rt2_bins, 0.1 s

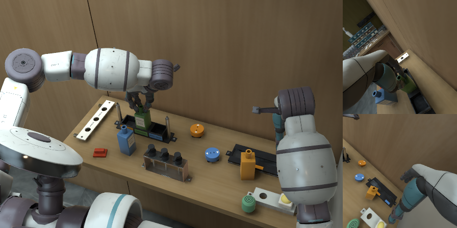R 532 -604 282, 1 0 -100, 100 0 1, 119, tips 21 -14 152, 30 130 154, 6 130 155. L 736 -90 136, 1 4 -100, -34 -94 -4, 13, tips 21 -42 153, 34 -77 155, 8 -75 154. Camera -487 -535 1301, 70 19 -68, 20 -98 -7

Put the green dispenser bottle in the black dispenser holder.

0 128 128 128 128 128 128 0 128 128 128 128 128 128 128 128 128 128 128 128 128 128 128 213 128 131 128 128 125 128 128 125 128
